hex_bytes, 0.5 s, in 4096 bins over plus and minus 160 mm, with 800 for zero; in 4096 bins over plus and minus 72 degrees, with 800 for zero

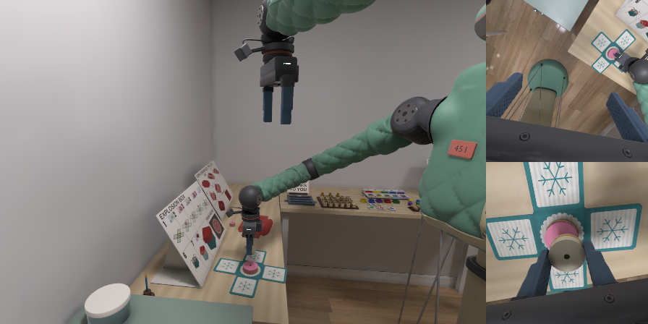R 28 518 843, 0 100 0, 12 0 99, 42. L 75 13 556, 0 100 0, -21 0 98, 110. Base. Camera 1457, 0 20 98, 100 0 0

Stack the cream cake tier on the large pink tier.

7E97BA831800800800A2D7F98087FE800800800000800800800
